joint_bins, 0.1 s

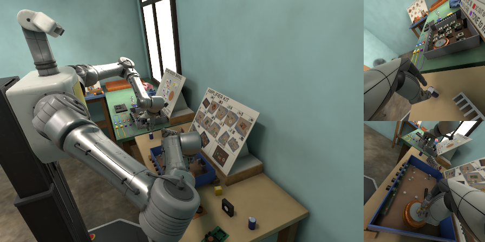R joints 40 64 -66 131 61 -47 -1, 468 -153 73, -1 -2 -100, 25 97 -2, 0, tips 17 39 133, 18 63 134, 7 47 75, -11 43 67. L joints 69 62 -97 131 81 -99 -153, 424 319 69, 0 0 -100, 51 -86 0, 6, tips 16 -35 135, 17 -67 135, 7 -47 80, -11 -43 71. Torso joints 730. Base. Camera 214 -849 684, 31 84 -44, 92 -38 -8

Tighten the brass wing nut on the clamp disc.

111 115 137 133 87 101 177 0 128 126 129 127 131 129 128 128 127 128 128 127 128 128 128 128 128 128 128 15 128 128 128 128 128 128 128 128 128 128 128 128 128 128 128 128
